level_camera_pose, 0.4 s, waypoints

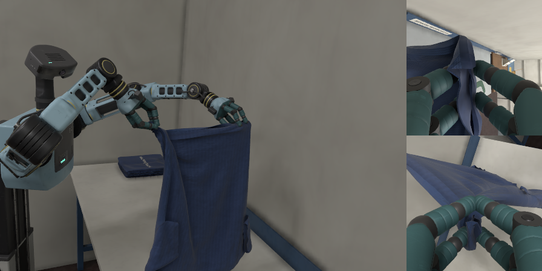R -137 292 1106, 68 70 20, -47 63 -61, 0, tips 19 -4 131, 19 5 132, -19 7 131, -19 -9 133. L 163 300 1251, 75 38 -55, 16 -90 -40, 0, tips 19 5 131, 19 -11 133, -19 -8 132, -19 5 131. Base. Camera 1750, 2 27 96, 100 -9 0
R466573526568570520453563439000t500500500i500500500m500500500r500500500 L541575563575538445516410460000t500500500i500500500m500500500r500500500 B500500500

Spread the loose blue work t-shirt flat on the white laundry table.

Rt500526483i500461469m500462471r500541470 L541575563575537445516410460000t500472482i500542469m500539470r500464472
